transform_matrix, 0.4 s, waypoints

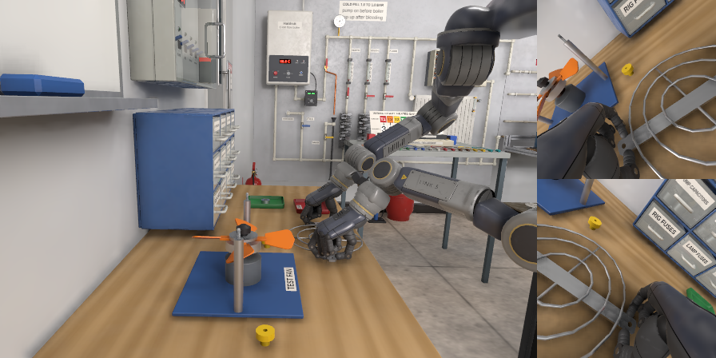R 382 -346 -4, 0 1 -100, 100 3 0, 9, tips 17 30 107, 18 62 108, 6 45 63, -10 43 56, -22 41 51. L 379 -113 -4, 0 0 -100, -100 -3 0, 9, tips 18 -30 107, 20 -63 108, 6 -45 63, -10 -43 56, -22 -42 51. Base. Camera 521 693 359, 1 -98 -21, -100 -1 2
right matrix: -0.029 1.000 0.004 0.382 1.000 0.029 0.005 -0.346 0.005 0.005 -1.000 -0.004; gripper: 0.009; thumb: 0.017 0.030 0.107; index: 0.018 0.062 0.108; middle: 0.006 0.045 0.063; ring: -0.010 0.043 0.056; little: -0.022 0.041 0.051
left matrix: 0.030 -1.000 0.003 0.379 -1.000 -0.030 -0.005 -0.113 0.005 -0.003 -1.000 -0.004; gripper: 0.009; thumb: 0.018 -0.030 0.107; index: 0.020 -0.063 0.108; middle: 0.006 -0.045 0.063; ring: -0.010 -0.043 0.056; little: -0.022 -0.042 0.051
base: 0.000 0.000 0.000

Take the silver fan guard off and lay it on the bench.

right matrix: -0.029 1.000 -0.002 0.381 1.000 0.029 0.002 -0.345 0.002 -0.002 -1.000 -0.007; gripper: 0.024; thumb: 0.016 0.019 0.107; index: 0.016 0.074 0.108; middle: 0.006 0.045 0.069; ring: -0.010 0.043 0.060; little: -0.022 0.040 0.055
left matrix: 0.029 -1.000 -0.002 0.378 -1.000 -0.029 0.000 -0.113 0.000 0.002 -1.000 -0.006; gripper: 0.024; thumb: 0.017 -0.019 0.107; index: 0.018 -0.074 0.108; middle: 0.006 -0.044 0.070; ring: -0.010 -0.040 0.059; little: -0.022 -0.041 0.055
